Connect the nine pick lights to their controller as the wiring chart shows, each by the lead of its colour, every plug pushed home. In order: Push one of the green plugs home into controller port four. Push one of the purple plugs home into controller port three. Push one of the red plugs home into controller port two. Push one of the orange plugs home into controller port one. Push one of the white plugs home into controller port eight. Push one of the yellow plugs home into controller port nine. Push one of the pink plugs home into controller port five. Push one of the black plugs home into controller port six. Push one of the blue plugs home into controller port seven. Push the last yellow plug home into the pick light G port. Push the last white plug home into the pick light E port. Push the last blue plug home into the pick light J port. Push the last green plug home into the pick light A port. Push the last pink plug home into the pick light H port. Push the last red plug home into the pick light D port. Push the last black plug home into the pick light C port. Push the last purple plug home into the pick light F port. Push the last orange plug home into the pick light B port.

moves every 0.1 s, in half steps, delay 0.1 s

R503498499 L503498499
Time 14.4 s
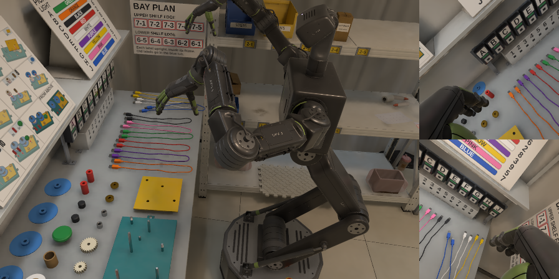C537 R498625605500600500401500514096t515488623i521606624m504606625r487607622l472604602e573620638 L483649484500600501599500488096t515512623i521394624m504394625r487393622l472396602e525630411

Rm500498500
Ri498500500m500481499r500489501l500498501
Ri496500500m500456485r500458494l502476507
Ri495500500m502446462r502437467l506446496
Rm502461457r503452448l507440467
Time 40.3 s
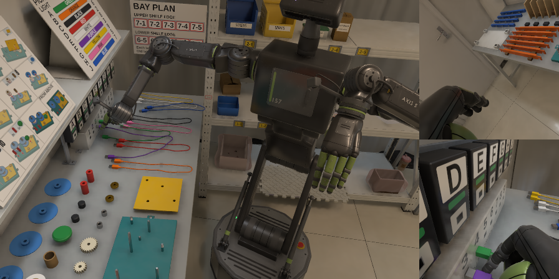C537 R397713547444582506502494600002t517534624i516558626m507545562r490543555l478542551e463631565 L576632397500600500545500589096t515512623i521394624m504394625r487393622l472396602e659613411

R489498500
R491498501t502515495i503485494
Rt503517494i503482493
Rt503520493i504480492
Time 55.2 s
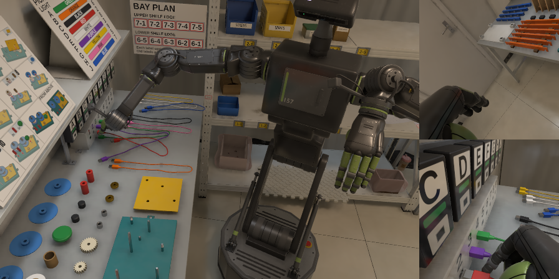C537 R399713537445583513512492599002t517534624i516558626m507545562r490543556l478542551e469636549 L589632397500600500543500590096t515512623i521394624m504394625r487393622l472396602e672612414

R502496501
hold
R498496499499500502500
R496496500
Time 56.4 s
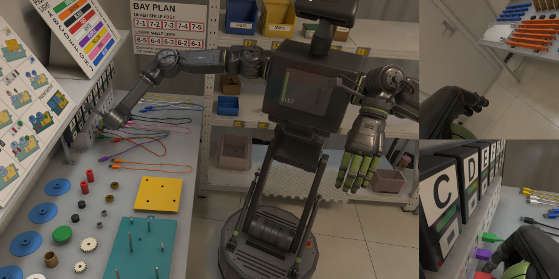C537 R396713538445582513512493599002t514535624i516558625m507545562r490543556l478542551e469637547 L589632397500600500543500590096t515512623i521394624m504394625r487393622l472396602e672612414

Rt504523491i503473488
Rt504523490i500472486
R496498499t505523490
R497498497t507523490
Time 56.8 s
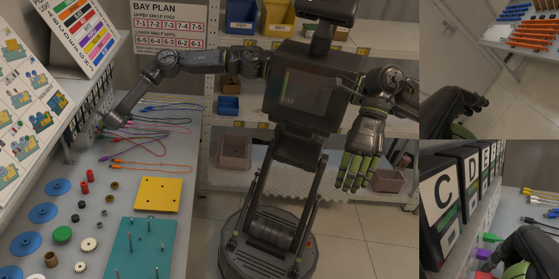C537 R396713538445582513512493599001t513536623i517558626m507545562r490543556l478542551e469637547 L589632397500600500543500590096t515512623i521394624m504394625r487393622l472396602e672612414

R496500494
R493500495
R494500498i504473487
R496498500
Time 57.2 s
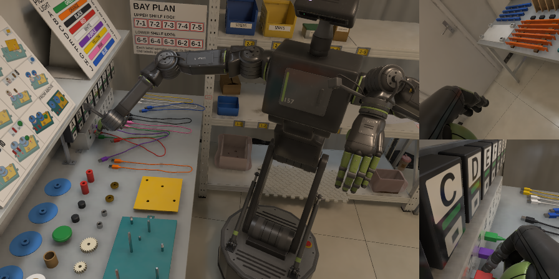C537 R395713537445582513512492599001t515536623i517558626m507545562r490543556l478542551e469638546 L589632398500600500543500590096t515512623i521394624m504394625r487393622l472396602e672612414

hold
hold
R492498503t507528487i506468483
R490498505t505522491i504474488
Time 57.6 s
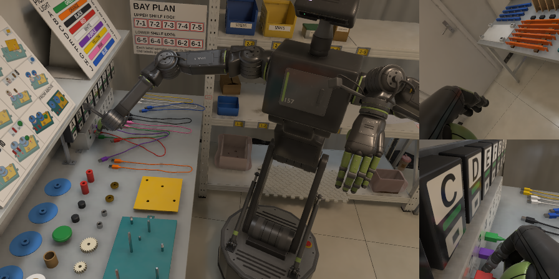C537 R395713537445582513512492599001t515536623i516558626m507545562r490543556l478542551e469638546 L589632397500600500543500590096t515512623i521394624m504394625r487393622l472396602e672612414

R494500504t502508498i501491497
R499500504t501499500i501501500
R500500504t501497500i500503500
R507500505t501497500i500503500
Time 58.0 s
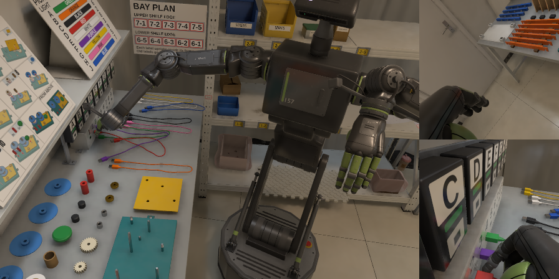C537 R394712537445582513512493599003t514534624i516560626m507545562r490543556l478542551e469638546 L589632397500600501543500590096t515512623i521394624m504394625r487393622l472396602e672612414

R520502504497500501500
R531502503494498500500i500501500
R525498503496498500500
hold
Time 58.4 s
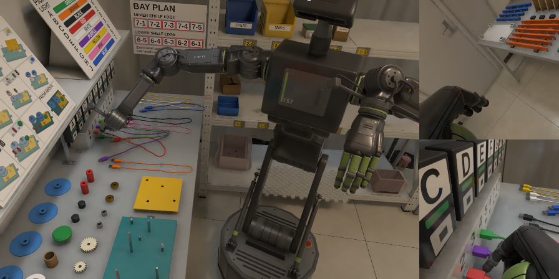C537 R398714538444583510511495599007t515532624i516562626m507545562r490543556l478542551e469636550 L589632398500600500543500590096t515512623i521394624m504394625r487393622l472396602e672612414

Ri500501500m500500502r500499501l500499501
R501498498r500499502
Ri499500500m500499507r500498506l501498505
R503498499t500499501m500499504r500499504l501499504
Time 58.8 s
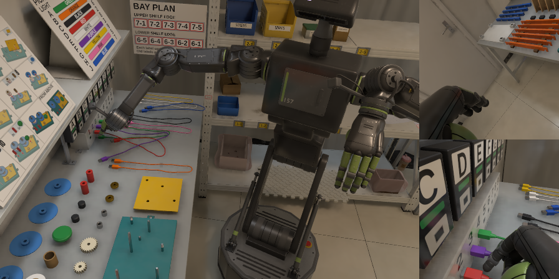C537 R398714537444582510511495599007t515532624i516563626m507545564r490542557l478541552e469636551 L589632397500600500543500590096t515512623i521394624m504394625r487393622l472396602e672612414

R503498499t500503501i500493500m500499509r500499508l501499507
R503498499
R503496499t500505500i501492499
Rt500506500i500497499
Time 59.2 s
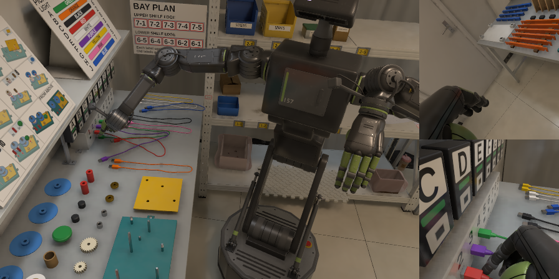C537 R398714537444582510511495599002t515534625i516558626m507543574r490541566l479539559e469636550 L589632398500600500543500590096t515512623i521394624m504394625r487393622l472396602e672612414

Rt501510497i502488496m500500499r500500499l500500499
Rt502516494i503482493m500500497r500500497l500500497
R500498500t503518492i504479491
R490496498t503520492i504477490m500500497r500500497l501500497
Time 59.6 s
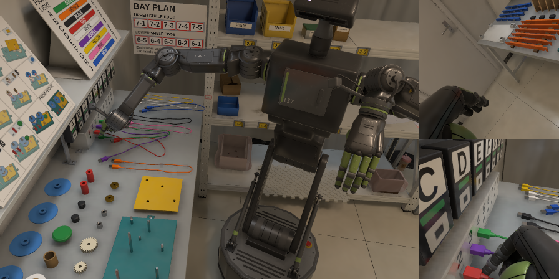C537 R399714537444583510511495599000t514538624i516555625m507543572r490541564l479539558e469636550 L589632398500600500543500590096t515512623i521394624m504394625r487393622l472396602e672612414

R483496495t503523490i505474488m500500497r500500497
R477496493t504526488i506471485m500500497r500500497l501501498
R473498492t505528487i507468483m500500497r500500497l500500498
Rt505529485i507466481m500500497r500500497l500500498
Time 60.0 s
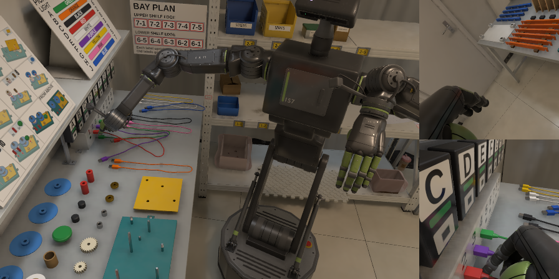C537 R397714537445583511512495599000t513540623i516556626m507543569r490540561l479540555e469637548 L590632398499600500543500590096t515512623i521394624m504394625r487393622l472396602e672612414

Rm500500497l500500498
Ri507465481m500500497r500501497l500501498
hold
Rt506527487i507466482m500500498
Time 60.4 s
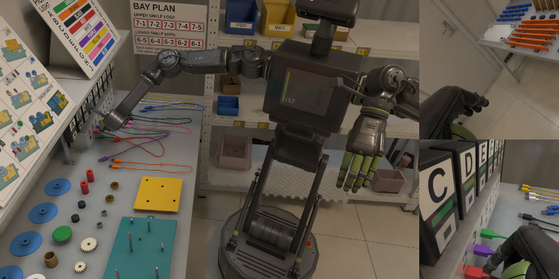C537 R397714537445583511512494599000t513541623i516557626m507544565r490541557l479540552e469638547 L590632398499600500543500590096t515512623i521394624m504394625r487393622l472396602e672612414

R490498498t504518492i505474488m500500501r500500502l500500501
R497498503t503501499i502492496m500500505r500499504l501498503
R500498504t502489501i500506499m500498506r500499508l500499505
R503496503t501488501i499509499m499500507l500499504
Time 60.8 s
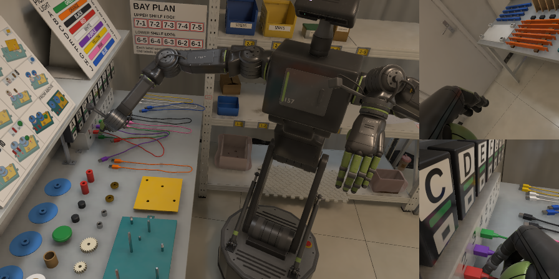C537 R397714537445583510511495599000t514539623i516557625m507543568r491540560l479539554e469637548 L589632397500600500543500590096t515512623i521394624m504394625r487393622l472396602e672612414

R507492503t502489501i499509500
R514488501t500495501m500501503r499500502l500500502
R521476502t500500501i500501501
R525464501t500501500i500499500m500500501r500500501l500500502
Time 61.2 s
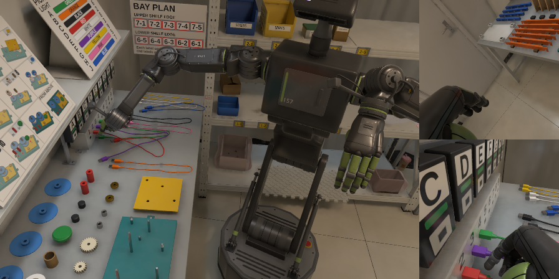C537 R399712537444582510511495599013t515527624i515566625m506543574r490540566l478539558e469636551 L589632397500600501543500590096t515512623i521394624m504394625r487393622l472396602e672612414

R530458495
R537462482498498499500
R544478459498496499500
R548494437498496499500
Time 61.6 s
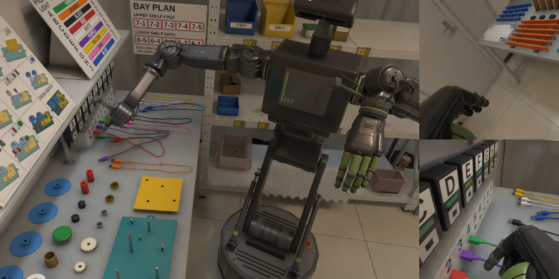C537 R406705534444583508510496599011t515529624i515565625m506543574r490540566l478539559e470632557 L589632398500600500543500590096t515512623i521394624m504394625r487393622l472396602e672612414

R553500426497496501500
R554502422497496501500
R553502424498496499500
R553504426498496499500e493506452
